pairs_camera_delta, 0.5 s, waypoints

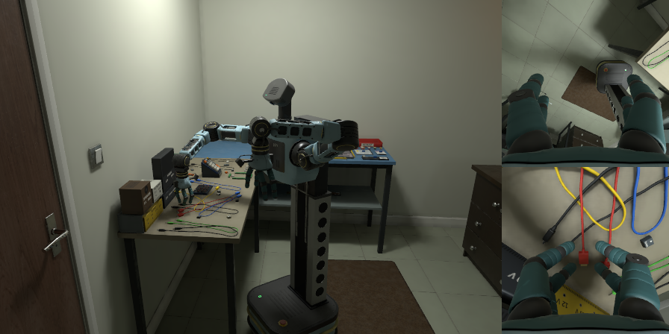R -344 177 1852, 3 95 32, 65 23 -73, 28, tips 18 -22 131, 19 22 131, -19 22 131, -19 -22 131. L 34 79 1237, 1 95 31, -46 -27 84, 112, tips 19 66 131, 19 -66 131, -19 -66 131, -19 66 131. Base. Camera 1600, -1 -95 -31

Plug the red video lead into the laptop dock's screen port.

R: position x=-1 y=+37 z=+16 rotation rx=-0.3 ry=+0.7 rz=+0.6 grip=-3 thumb thumb_x=+0 thumb_y=+1 thumb_z=+0 index index_x=+0 index_y=-1 index_z=+0 middle middle_x=+0 middle_y=-1 middle_z=+0 ring ring_x=+0 ring_y=+1 ring_z=+0 | L: position x=+0 y=+0 z=+0 | base forward=+0 left=+0 turn_left=+0.0
